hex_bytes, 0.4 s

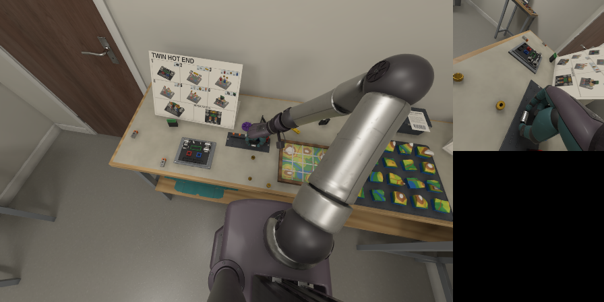R 128 767 440, 0 100 0, -98 0 18, 17, tips 15 24 125, 15 69 125, 7 43 74, -10 40 66, -22 40 59. Base. Camera 791, 0 88 47, 100 0 0

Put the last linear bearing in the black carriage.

800800800800800800FFF80587F7F580378C7ED800800800800800800800800800800800800
